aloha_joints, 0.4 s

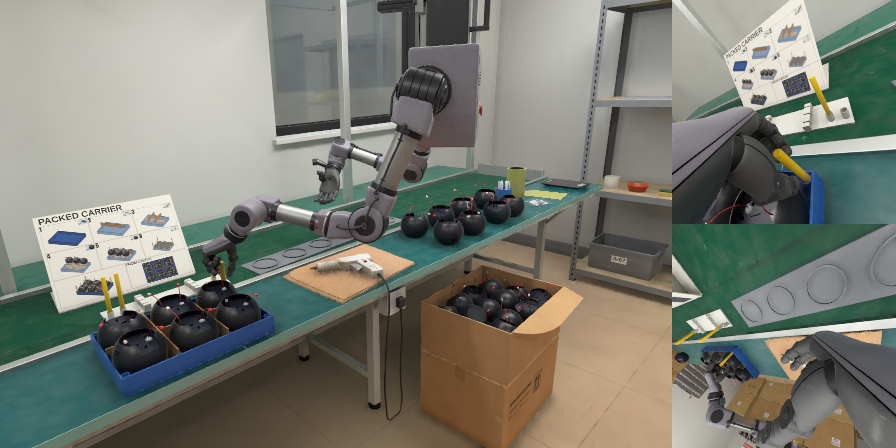R joints 16 25 95 90 -100 107, 477 -184 247, -6 98 18, 0 18 -98, 88, tips 15 -5 124, 25 98 125, 5 98 126, -15 98 122, -38 95 107. L joints 16 9 85 13 -60 0, 592 323 107, 8 -6 -99, -100 0 -8, 27, tips 15 -26 124, 22 -68 126, 5 -68 125, -11 -40 66, -27 -38 59. Torso joints 540. Base. Camera -123 1345 605, 32 -90 -29, -95 -32 -4
[0.281, 0.160, 1.487, 0.220, -1.040, -0.004, 0.28, 0.015, -0.026, 0.124, 0.022, -0.068, 0.126, 0.005, -0.068, 0.125, -0.011, -0.040, 0.066, -0.027, -0.038, 0.059, 0.273, 0.432, 1.653, 1.576, -1.737, 1.863, 0.92, 0.015, -0.005, 0.124, 0.025, 0.098, 0.125, 0.005, 0.098, 0.126, -0.015, 0.098, 0.122, -0.038, 0.095, 0.107, 0.540, 0.000, 0.000, 0.000]

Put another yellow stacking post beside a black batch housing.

[0.393, 0.116, 1.560, 0.177, -1.238, -0.019, 0.28, 0.015, -0.026, 0.124, 0.022, -0.068, 0.125, 0.005, -0.068, 0.125, -0.012, -0.040, 0.066, -0.027, -0.037, 0.059, 0.273, 0.433, 1.653, 1.577, -1.737, 1.863, 0.92, 0.015, -0.005, 0.124, 0.025, 0.098, 0.125, 0.005, 0.098, 0.126, -0.015, 0.098, 0.122, -0.038, 0.096, 0.106, 0.540, 0.000, 0.000, 0.000]
